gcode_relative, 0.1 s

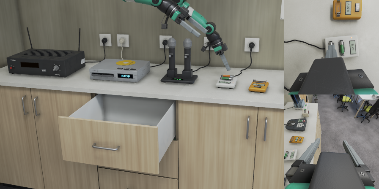R 191 -200 602, 83 0 -56, 0 -100 0, 80. L 197 230 327, 43 7 -90, 15 -99 0, 0. Base. Camera 751 -1772 916, -45 83 -34, 88 47 -4

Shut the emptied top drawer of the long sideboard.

G4 P0
